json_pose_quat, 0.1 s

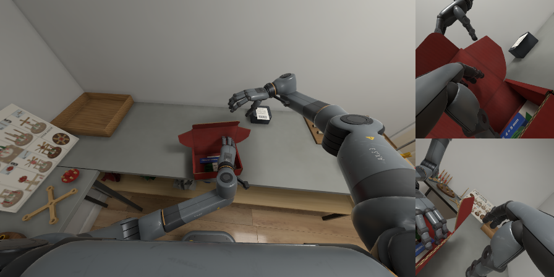R 632 -141 1040, -8 53 -85, -21 82 53, 87, tips 17 -5 124, 28 98 125, 6 98 125, -17 99 121. L 498 -82 886, 58 10 -81, -80 23 -55, 96, tips 17 23 117, 30 -115 119, 6 -117 119, -19 -116 115. Base. Head 1 52. Camera 125 1 1469, 62 1 -78, 2 -100 0
{"right": {"position": [0.632, -0.141, 1.040], "rotation": [0.011, 0.114, -0.954, -0.277], "gripper": 0.087, "thumb": [0.017, -0.005, 0.124], "index": [0.028, 0.098, 0.125], "middle": [0.006, 0.098, 0.125], "ring": [-0.017, 0.099, 0.121]}, "left": {"position": [0.498, -0.082, 0.886], "rotation": [0.269, -0.602, 0.737, -0.152], "gripper": 0.096, "thumb": [0.017, 0.023, 0.117], "index": [0.030, -0.115, 0.119], "middle": [0.006, -0.117, 0.119], "ring": [-0.019, -0.116, 0.115]}, "base": [0.000, 0.000, 0.000], "head": [0.020, 0.899]}

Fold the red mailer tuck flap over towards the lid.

{"right": {"position": [0.628, -0.137, 1.040], "rotation": [0.008, 0.120, -0.954, -0.276], "thumb": [0.017, -0.006, 0.124], "index": [0.028, 0.098, 0.124], "middle": [0.006, 0.099, 0.125], "ring": [-0.017, 0.098, 0.121]}, "left": {"position": [0.502, -0.081, 0.885], "rotation": [0.250, -0.609, 0.739, -0.141], "thumb": [0.017, 0.030, 0.113], "index": [0.031, -0.123, 0.112], "middle": [0.006, -0.125, 0.113], "ring": [-0.020, -0.126, 0.108]}}
